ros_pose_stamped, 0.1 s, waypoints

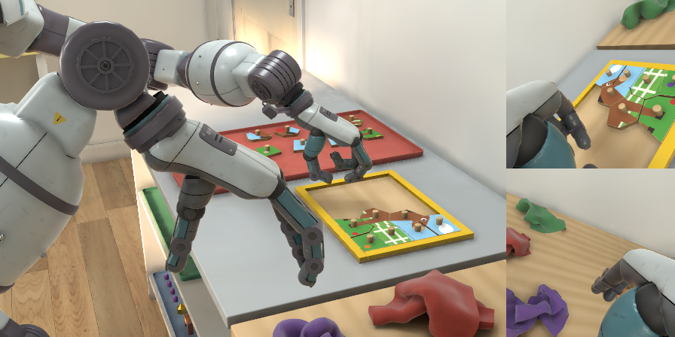R 681 -397 263, 0 0 -100, 100 0 0, 119, tips 21 -14 152, 30 130 154, 6 130 155. L 784 251 51, 6 -2 -100, -100 5 -6, 9, tips 24 -37 133, 26 -80 135, 9 -54 92. Base. Camera 787 -1026 654, -13 90 -41, 99 12 -4
right_pose: {position: {x: 0.6812, y: -0.3971, z: 0.2635}, orientation: {x: -0.707, y: -0.707, z: -0.001, w: 0.001}}
right_gripper: {position: 0.1190}
right_thumb: {thumb_x: 0.0213, thumb_y: -0.0135, thumb_z: 0.1519}
right_index: {index_x: 0.0300, index_y: 0.1295, index_z: 0.1536}
right_middle: {middle_x: 0.0057, middle_y: 0.1302, middle_z: 0.1545}
left_pose: {position: {x: 0.7838, y: 0.2506, z: 0.0514}, orientation: {x: -0.688, y: 0.725, z: -0.027, w: 0.017}}
left_gripper: {position: 0.0094}
left_thumb: {thumb_x: 0.0239, thumb_y: -0.0369, thumb_z: 0.1333}
left_index: {index_x: 0.0261, index_y: -0.0795, index_z: 0.1352}
left_middle: {middle_x: 0.0088, middle_y: -0.0538, middle_z: 0.0924}
base: {forward: 0.0000, left: 0.0000, turn_left: 0.000}

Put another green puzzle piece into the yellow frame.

right_pose: {position: {x: 0.6815, y: -0.3974, z: 0.2633}, orientation: {x: -0.707, y: -0.707, z: 0.000, w: 0.001}}
left_pose: {position: {x: 0.7312, y: 0.3035, z: 0.0509}, orientation: {x: -0.769, y: 0.638, z: -0.020, w: 0.015}}
left_gripper: {position: 0.0098}
left_thumb: {thumb_x: 0.0241, thumb_y: -0.0367, thumb_z: 0.1327}
left_index: {index_x: 0.0260, index_y: -0.0797, index_z: 0.1351}
left_middle: {middle_x: 0.0088, middle_y: -0.0540, middle_z: 0.0917}
base: {forward: 0.0000, left: -0.0005, turn_left: 0.000}
